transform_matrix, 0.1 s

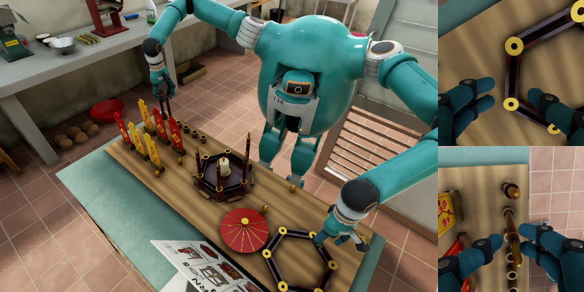R 288 -525 166, -8 1 -100, -98 16 8, 17, tips 0 -18 145, 12 16 147, -12 17 147. L 541 283 84, -1 0 -100, 77 -63 -1, 36, tips 0 27 145, 12 -26 147, -12 -26 147. Base. Camera 960 189 776, -60 -39 -70, -52 85 -2
right matrix: -0.160 -0.984 -0.075 0.288 -0.987 0.160 0.006 -0.525 0.006 0.075 -0.997 0.166; gripper: 0.017; thumb: 0.000 -0.018 0.145; index: 0.012 0.016 0.147; middle: -0.012 0.017 0.147
left matrix: 0.633 0.774 -0.011 0.541 0.775 -0.633 0.002 0.283 -0.006 -0.010 -1.000 0.084; gripper: 0.036; thumb: 0.000 0.027 0.145; index: 0.012 -0.026 0.147; middle: -0.012 -0.026 0.147
base: 0.000 0.000 0.000

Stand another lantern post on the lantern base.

right matrix: -0.160 -0.984 -0.071 0.288 -0.987 0.160 0.006 -0.525 0.006 0.071 -0.997 0.156; gripper: 0.009; thumb: 0.000 -0.013 0.145; index: 0.012 0.011 0.147; middle: -0.012 0.012 0.147
left thumb: 0.000 0.027 0.146; middle: -0.012 -0.026 0.146
